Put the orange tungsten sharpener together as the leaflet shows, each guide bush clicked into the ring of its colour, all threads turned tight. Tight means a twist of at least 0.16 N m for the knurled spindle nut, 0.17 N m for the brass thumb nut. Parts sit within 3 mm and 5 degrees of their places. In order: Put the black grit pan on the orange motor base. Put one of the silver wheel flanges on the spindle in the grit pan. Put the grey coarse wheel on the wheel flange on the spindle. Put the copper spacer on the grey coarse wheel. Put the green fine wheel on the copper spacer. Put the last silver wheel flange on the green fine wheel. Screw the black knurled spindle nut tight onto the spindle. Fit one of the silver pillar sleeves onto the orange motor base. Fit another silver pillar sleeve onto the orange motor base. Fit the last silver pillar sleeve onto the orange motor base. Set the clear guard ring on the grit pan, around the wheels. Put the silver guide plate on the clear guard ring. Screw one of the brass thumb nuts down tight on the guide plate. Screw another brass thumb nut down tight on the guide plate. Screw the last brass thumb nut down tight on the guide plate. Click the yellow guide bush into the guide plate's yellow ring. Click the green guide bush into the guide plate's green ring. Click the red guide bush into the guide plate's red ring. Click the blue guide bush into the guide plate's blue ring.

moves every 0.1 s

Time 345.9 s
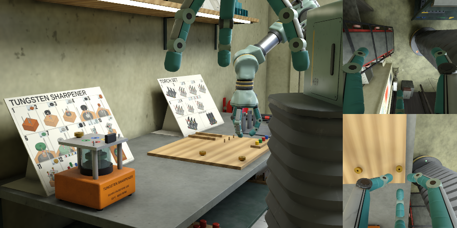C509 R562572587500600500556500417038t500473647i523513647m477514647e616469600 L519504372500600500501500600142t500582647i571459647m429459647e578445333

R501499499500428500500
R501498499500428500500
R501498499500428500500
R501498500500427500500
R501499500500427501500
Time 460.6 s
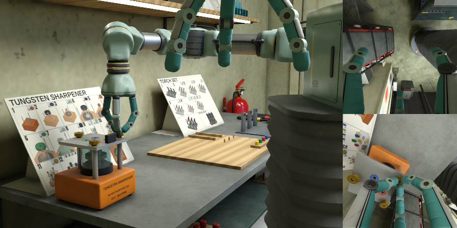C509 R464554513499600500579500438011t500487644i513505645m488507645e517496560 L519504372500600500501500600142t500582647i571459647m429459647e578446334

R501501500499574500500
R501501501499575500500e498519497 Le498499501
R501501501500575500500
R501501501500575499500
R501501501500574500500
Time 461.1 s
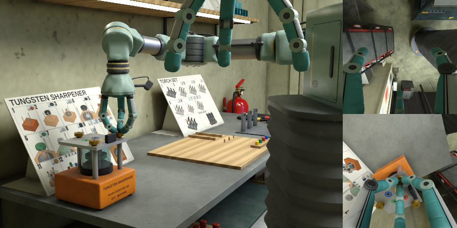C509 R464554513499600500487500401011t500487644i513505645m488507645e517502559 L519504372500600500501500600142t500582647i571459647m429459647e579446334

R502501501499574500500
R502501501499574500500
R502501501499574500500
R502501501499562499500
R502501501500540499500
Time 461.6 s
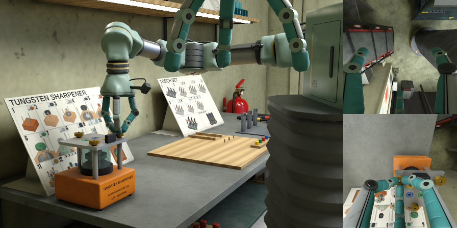C509 R464554513499600500409499458011t500487644i513505645m488507645e517508558 L519504372500600500501500600142t500582647i571459647m429459647e579446334

R502501501500519499500
hold
R503501501500502500500
hold
hold
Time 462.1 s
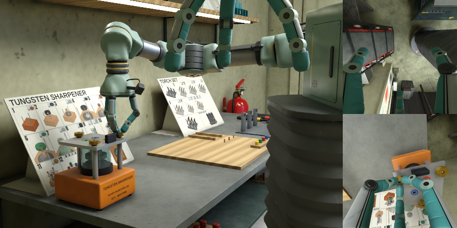C509 R464554513499600500404499473011t500487644i513505645m488507645e517509558 L519504372500600500501500600142t500582647i571459647m429459647e579446334

hold
Rm512493492
Rt500503498i491497495m508495495
Rt500497501i499501499m500500499
Rt500492502i505505501m494503501
Rt500491503i506505502m493504502
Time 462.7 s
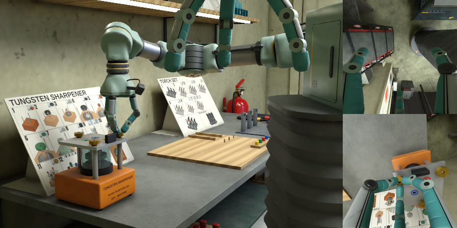C509 R464554513499600500404499473013t500486644i513507645m487508645e517509558 L519504372500600500501500600142t500582647i571459647m429459647e579446334

R502501501t500490503i507505502m493504502
R501500501t500496501m494503502
R501497501t500499500i503502501m498501501
R501495500500496500500t500501500i503502501m501500500
R501494500500477500500
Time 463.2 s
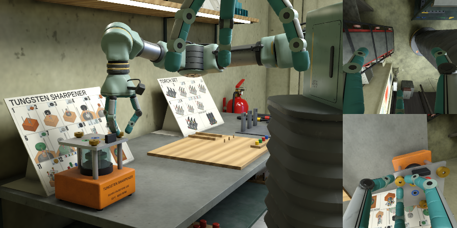C509 R464554513500600500404500473028t500478647i518510646m480511647e517509558 L519504372500600500501500600142t500582647i571459647m429459647e579446334

R501495500500455500500t500501500
R501497501500437500500i500500501
R501498501500430500500i499500500
R502499501500427500500i499499500
R501499501500427500500e499490499
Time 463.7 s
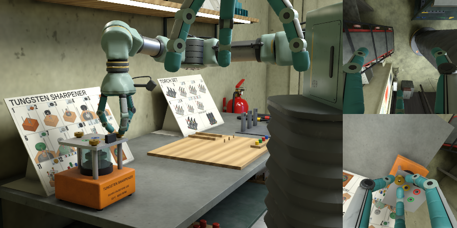C509 R464553513500600500451500413027t500479647i519511647m482511647e517503559 L519504372500600500501500600142t500582647i571459647m429459647e579446334

R501499501500427500500
R501499501500427500500
R502498501500427500500
R502498501500426501500
R502499501500426500500
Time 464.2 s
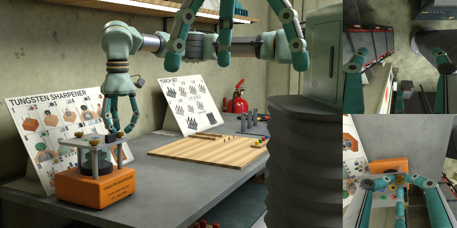C509 R464553513500600500549500413027t500479647i519510647m482511647e517498560 L519504372500600500501500600142t500582647i571459647m429459647e579446334

R501499501500426500500
R501499501500427500500
R501498500500427500500
R501498500500427500500
R502499501500427500500
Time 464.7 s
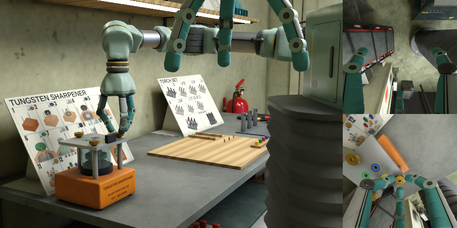C509 R464553513500600500599500487027t500479647i519510647m482511647e517493559 L519504372500600500501500600142t500582647i571459647m429459647e579446334

R501499501500427500500
R502499501500426500500
R501498501500426500500
R501498501500426500500
R501499501500427500500
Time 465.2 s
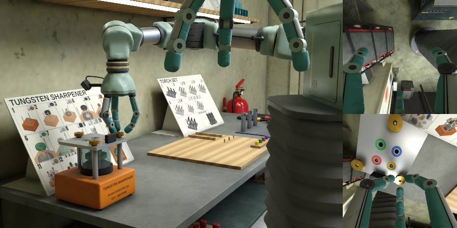C509 R464553513500600500554500584027t500479647i519510647m482511647e518488559 L519504372500600500501500600142t500582647i571459647m429459647e579446334

R501499501500427500500
R502499500499427500500
R502499500499426500500
R502498501500426500500
R501499501500426500500
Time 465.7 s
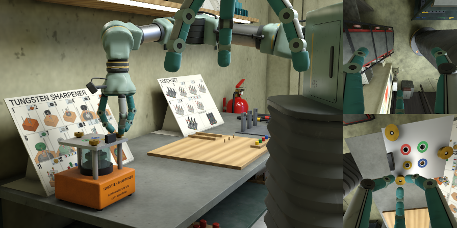C509 R464553513500600500465500594027t500479647i519510647m482511647e518484558 L519504372500600500501500600142t500582647i571459647m429459647e579446334

R501498501500427501500
R501499500500431500500
R501502501500450500500
R502504501500472500500
R501504501
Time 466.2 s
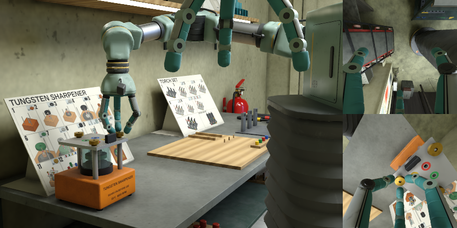C509 R464553513500600500404500527027t500479647i519510647m482511647e518482558 L519504372500600500501500600142t500582647i571459647m429459647e579446334

hold
hold
R502499501500500500500t500504500i496498500m504497500
Rt500505500i495497500
Rt500505500i495497500m504497500
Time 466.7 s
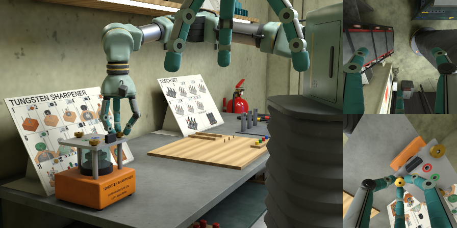C509 R464554513500600500403500525023t500481647i517510647m483510647e518483558 L519504372500600500501500600142t500582647i571459647m429459647e579446334

Rt500502499i497499498m503498498
Rt500505497i493496496m508495496
Rt500508495i489494493m512493493
R501499501500504500500t500508496i489494494
R501499501500523500500t500503499i494497498m506496497
R502501500500545500500i496498498
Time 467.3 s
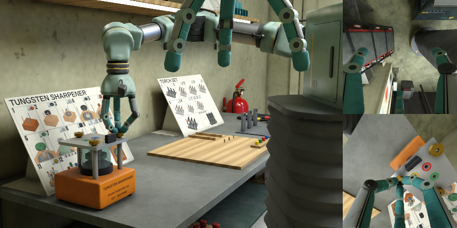C509 R464554513500600500405500530011t500488644i512506645m487507645e518482558 L519504372500600500501500600142t500582647i571459647m429459647e579446334

R502501500500563500500t500500501i495498498m505497498e498511500
R502501500500571500500t500501500i494497497m506497497
R502501500499573500500t500502499i493497496m507496496
R502501500499574500500i492496496m508495496
R502501500499574500500t500503498i491495495m509494495
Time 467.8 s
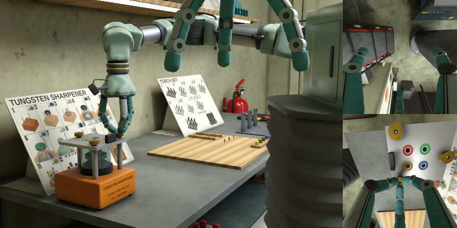C509 R464554513499600500467500594011t500488644i512506645m488507645e518486559 L519504372500600500501500600142t500582647i571459647m429459647e579446334

R502501500500575500500t500504498i489495494m510494494
R502501500500574500500t500505498i488494494m511493494
R502501500500574500500t500506497i487494493m512493493
R502501500499574500500m513493493
R502501500499574500500
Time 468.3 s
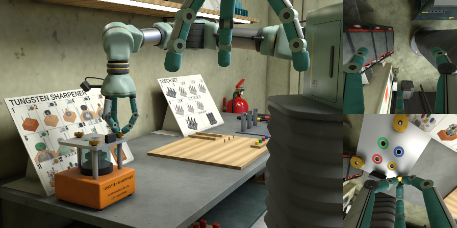C509 R464554513499600500564500577011t500488644i513506645m488507645e518489559 L519504372500600500501500600142t500582647i571459647m429459647e579446334

R502501500499575500500
R501501500499574499500
R501501500499574499500e498516498
R501501500499574500500
R501501500500575500500
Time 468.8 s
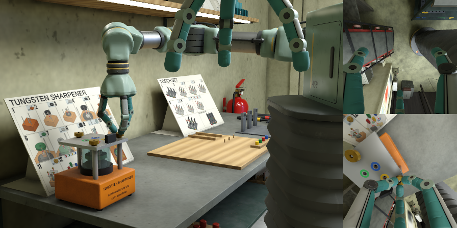C509 R464554513500600500599500485011t500488644i513505645m488507645e518494560 L519504372500600500501500600142t500582647i571459647m429459647e579446334

R501501500500575500500
R501501500500574500500
R501501500499574500500
R501501501499574500500
R501501501499574500500
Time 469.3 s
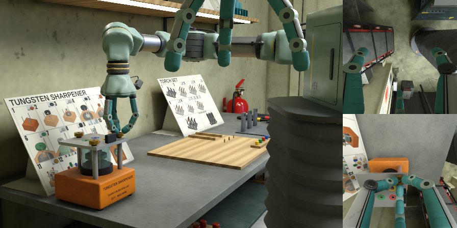C509 R464554513499600500547500412011t500487644i513505645m488507645e517499560 L519504372500600500501500600142t500582647i571459647m429459647e579446334

R502501501499574500500e498520496
R502501501500575500500
R502501501500575500500
R502501501499575500500
R502501501499574500500
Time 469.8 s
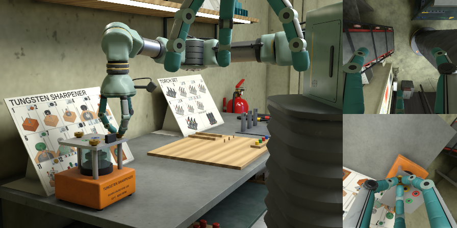C509 R464554513499600500440500420011t500487644i513505645m488507645e517505559 L519504372500600500501500600142t500582647i571459647m429459647e579445334

R502501500499570500500
R502501500499551499500
R502501500500529499500
hold
R502501500500503500500
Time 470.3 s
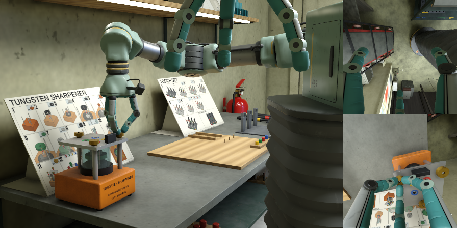C509 R464554513500600500404500473011t500487644i513505645m488507645e517509558 L519504372500600500501500600142t500582647i571459647m429459647e579446334

hold
hold
hold
Rt500505497i488495493m511494493
Rt500500499i495499497m504498497
Rt500494502i503503501m497502501
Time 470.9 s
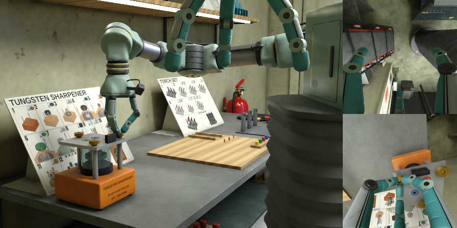C509 R464554513499600500404499473011t500487644i513505645m488507645e517509558 L519504372500600500501500600142t500582647i571459647m429459647e579446334

Rt500492503i506505502m494504502
Rt500490503i507506502m493505502
Rt500491503m493505502
R502499501t500497501
R501496501t500501500m499500500
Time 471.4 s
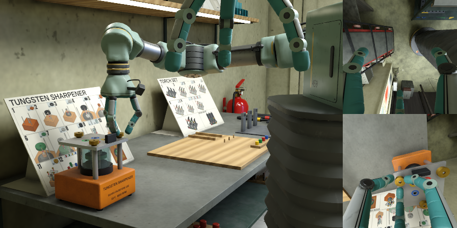C509 R464554513500600500404499473027t500477647i517510645m480512647e517510558 L519504372500600500501500600142t500582647i571459647m429459647e579446334

R501495500500488500500i504503502m501499500
R501495500500467500500
R501496500500446500500
R502498501500433500500
R502498501500429500500i499499500
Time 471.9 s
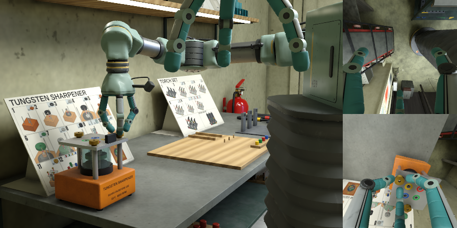C509 R464553513500600500433500426028t500479647i520512647m481511647e517506559 L519504372500600500501500600142t500582647i571459647m429459647e579445334

R502499501500428500500
R501498501500428501500
R501499501500428501500
R501499501500428500500
R501499501500428500500
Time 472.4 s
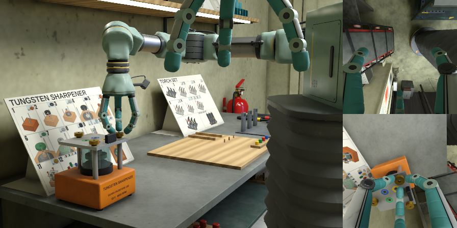C509 R464553513500600500527500404027t500479647i519511647m481511647e517499560 L519504372500600500501500600142t500582647i571459647m429459647e579446334

R501498500500428500500
R501498500500428501500
R502498501500428501500
R502499501500428501500
R502499501500428500500e499491497
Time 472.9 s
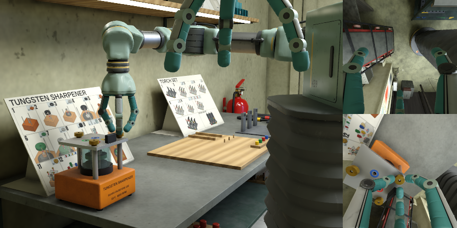C509 R464553513500600500593500463027t500479647i519511647m482511647e518494560 L519504372500600500501500600142t500582647i571459647m429459647e579446334

R501499501501428500500
R501499501501428500500
R501498501500428501500
R501498501500428500500
R502499500500428500500
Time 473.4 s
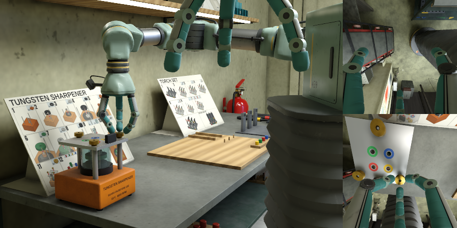C509 R464553513500600500575500566027t500479647i519511647m482511647e518489559 L519504372500600500501500600142t500582647i571459647m429459647e579446334

R501499501500428500500
R501499500500428500500
R501499501500428500500
R502499501500428500500
R501498501500428500500
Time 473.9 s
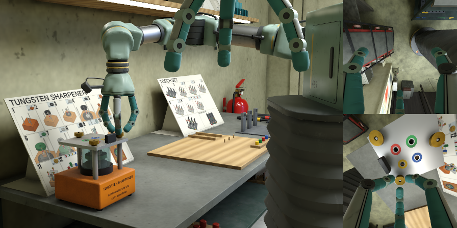C509 R464553513500600500484500599027t500479647i519511647m482511647e518485559 L519504372500600500501500600142t500582647i571459647m429459647e579446334

R502499501500428500500
R501500500500440500500
R502503500500462500500
R501504500
R501503501500495500500
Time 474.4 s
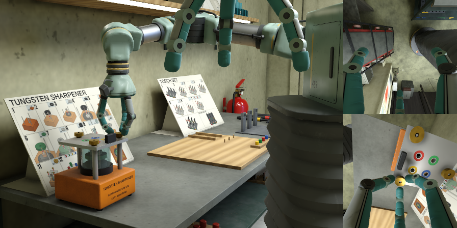C509 R464554512500600500428500570027t500479647i519511647m482511647e518484558 L519504372500600500501500600142t500582647i571459647m429459647e579446334

hold
hold
Rt500505500i495497500m505497500
hold
Rt500505500i494497500m505497500
Rt500502499i495497498m504498498
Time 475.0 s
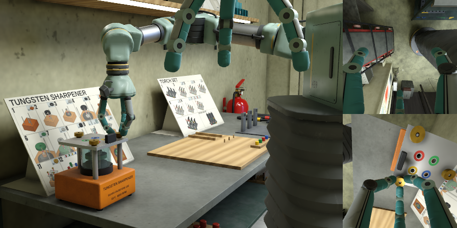C509 R464554513500600500428500569020t500483647i516509648m484509648e518484558 L519504372500600500501500600142t500582647i571459647m429459647e579446334

Rt500506497i489494494m510494494
Rt500511494i484491490m516491490
R502499501500512500500t500507496i489494493m511494494
R502500501500533500500t500501499i495498497m505497498
R503501500499554500500t500499500i495499498m505497498
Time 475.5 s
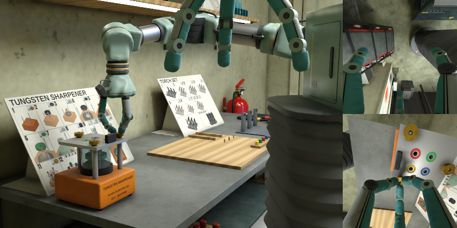C509 R464554513500600500442500581011t500488644i513506645m488507645e518484558 L519504372500600500501500600142t500582647i571459647m429459647e579446334

R502501500499567500500t500501500i494498497m506497497e498513501
R502501500499572500500i493497496m507496496
R502501500500573500500t500502499i492497496m508495496
R502501500500573500500t500503498i490496495m509494495
R502501500500573500500t500504498i489496494m510494494
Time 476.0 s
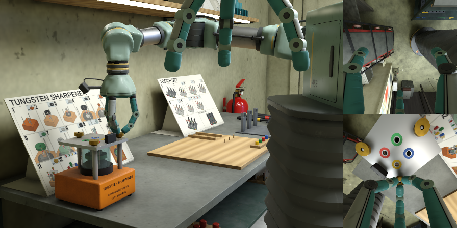C509 R464554513499600500536500593011t500488644i513506645m488507645e518488559 L519504372500600500501500600142t500582647i571459647m429459647e579445334

R502501500499573500500i488495494m511493494
R502501500499573500500t500505497i487494493m512493493
R502501500499573500500t500506497
R502501500500573500500
R501501500500572500500i486495493
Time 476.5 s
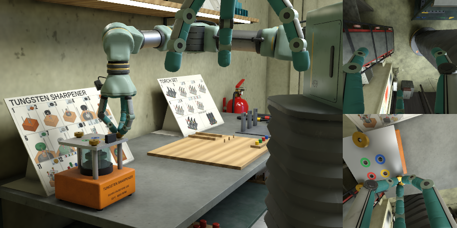C509 R464554513499600500598501519011t500488644i513505645m488507645e518491560 L519504372500600500501500600142t500582647i571459647m429459647e578446334

R501501500500572500500
R501501500499573500500
R501501500499573500500e498517498
R501501500499573500500
R501501500499573500500
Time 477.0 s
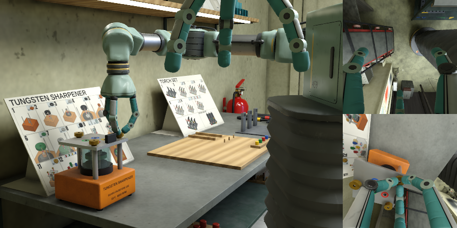C509 R464554513500600500569500428011t500488644i513505645m488507645e517496560 L519504372500600500501500600142t500582647i571459647m429459647e579446334

R501501500499573500500
R501501500500573500500
R501501501500573500500
R501501501500573500500
R502501501499573500500
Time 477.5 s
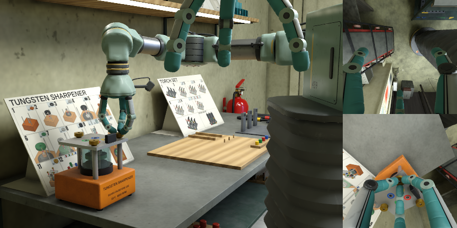C509 R464554513500600500475500403011t500488644i513504645m488507645e517501559 L519504372500600500501500600142t500582647i571459647m429459647e579446334

R502501501499573500500
R502501501499573500500e499520495
R502501501500573500500
R502501500500561500500
R502501500500540500500
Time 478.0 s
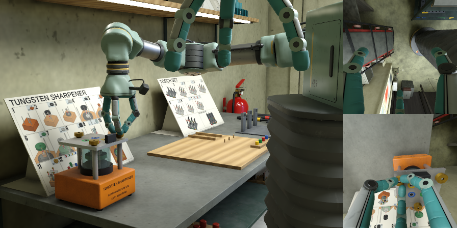C509 R464554513499600500407499464012t500488644i514500644m491512645e517508558 L519504372500600500501500600142t500582647i571459647m429459647e579445334

R502501501
hold
hold
hold
Rt500505498i489498495m509490494
Rt500499500i496502498m503494497
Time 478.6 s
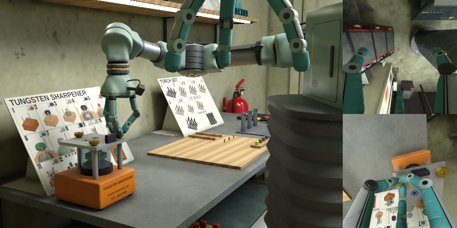C509 R464554512499600500404499473012t500488644i514500644m491513645e517509558 L519504371500600500501500600142t500582647i571459647m429459647e579445333

Rt500493502i504506501m495499500
Rt500491503i507508502m492501502
Rt500490504i507509503m491501503
Rt500493503i503507502m491500503
R501498501t500498501m495497501
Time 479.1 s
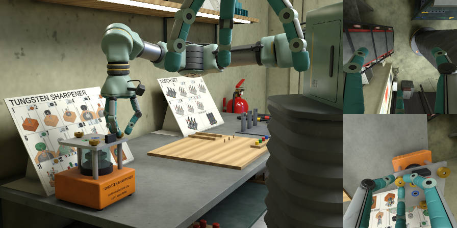C509 R464555513500600500404500474026t500478647i518506646m483513647e517509558 L519504372500600500501500600142t500582647i571459647m429459647e579445334

R500495500i501506502m498497500
R500494500500488500500t500499499i504507501m499499499
R501495500500467500500i504506501
R501497500500447500500i505505501
R502498501500435500500m499501500
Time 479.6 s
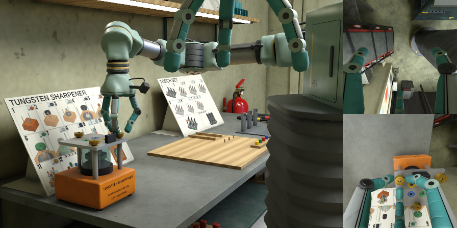C509 R464553513500600500414500448031t500477647i520514647m480511646e517507559 L519504372500600500501500600142t500582647i571459647m429459647e578445334

R501498501500432500500
R501499501500431500500i500498500
R501499501500431500500i498497499
R501499501500430500500
R501501501500442501500
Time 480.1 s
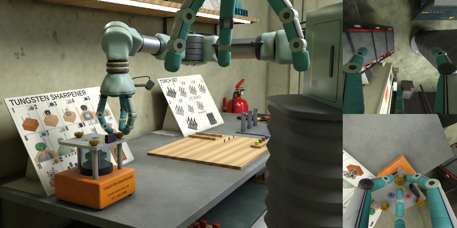C509 R464553513500600500494500400032t500476647i521513647m480512646e517500559 L519504372500600500501500600142t500582647i571459647m429459647e579445333

R501506501500462501500
R502509501
hold
hold
hold
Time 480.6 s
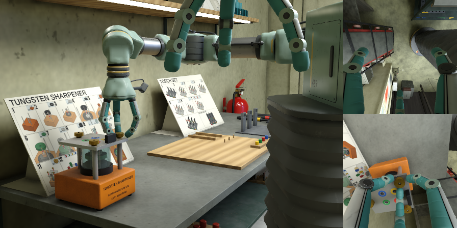C509 R464556513499600500527500404031t500476647i520512646m480512646e517500560 L519504372500600500501500600142t500582647i571459647m429459647e579445333

Rt500505500i496497500m504498500
hold
Rt500505500m504498500
Rt500505500i496497500m504497500
Rt500501500i496498500m504497500
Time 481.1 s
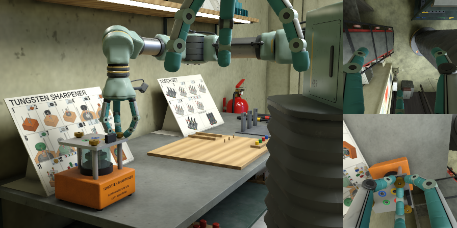C509 R464556513499600500527500404023t500481647i517510646m483510647e518500560 L519504372500600500501500600142t500582647i571459647m429459647e579445334

Rt500501500i499500500m501499500
Rt500508496i492495495m509495495
Rt500515493i484491490m516491490
Rt500519490i479488486m521488486
Ri480488488m520488487
R501498500500507500500t500517491
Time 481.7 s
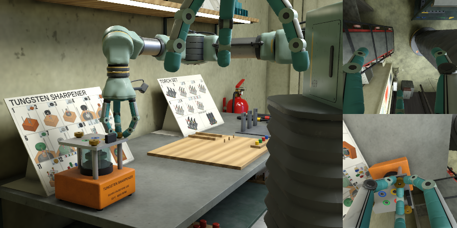C509 R464556513499600500526500404018t500483646i515509646m486509646e518500560 L519504372500600500501500600142t500582647i571459647m429459647e579445334

R500498500500520500500
R500498500500532500500
R500498501500539500500
R500498501500541500500i480490488m516486489
R500498501499542500500e498511496
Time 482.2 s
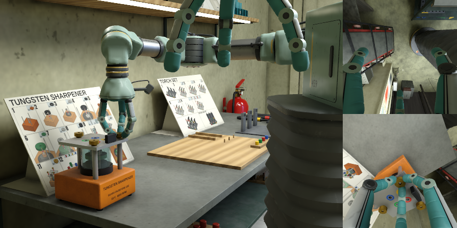C509 R464556513500600500482500402018t500483646i517505646m490512645e517502559 L519504372500600500501500600142t500582647i571459647m429459647e579445333

R500498502499542500500i477493487m512482489
R500498502499542500500i476494487m511481489
R501498502500535500500i475496487
R501498502500523500500m510479489
hold
